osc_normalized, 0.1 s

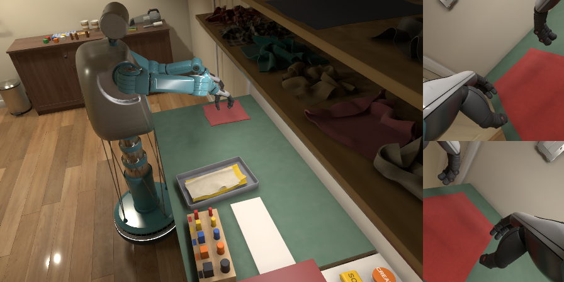R 573 -53 103, 0 0 -100, 100 -9 0, 49, tips 15 15 125, 22 79 125, 4 79 126. L 610 140 104, 0 1 -100, -98 20 0, 50, tips 15 -15 124, 22 -79 126, 4 -79 125. Base. Camera -97 -1461 1033, 30 74 -60, 91 -42 -6

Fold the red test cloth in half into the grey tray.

[0.038, -0.008, -0.051, 0.000, 0.000, 0.000, -0.03, 0.000, 0.000, 0.000, 0.000, 0.000, 0.000, 0.000, 0.000, 0.000, 0.037, -0.008, -0.049, -0.005, -0.002, 0.000, -0.04, 0.000, 0.000, 0.000, 0.000, 0.000, 0.000, 0.000, 0.000, 0.000, 0.000, 0.000, 0.000]
